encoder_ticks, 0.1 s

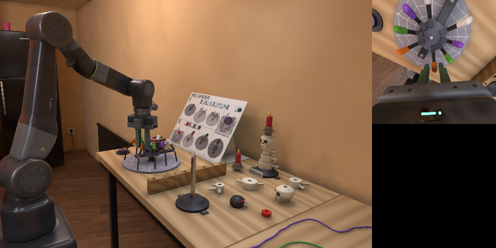R joints -19 22 91 0 67 163, 481 75 98, -1 -1 -100, 58 -81 0, 24. Torso joints 360. Base. Camera 20 -908 427, 55 81 -22, 83 -56 2
1832,2294,3089,2043,2815,3908,24,360,0,0,2048

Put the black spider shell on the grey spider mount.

1829,2272,3063,2049,2852,3841,24,360,0,0,2048
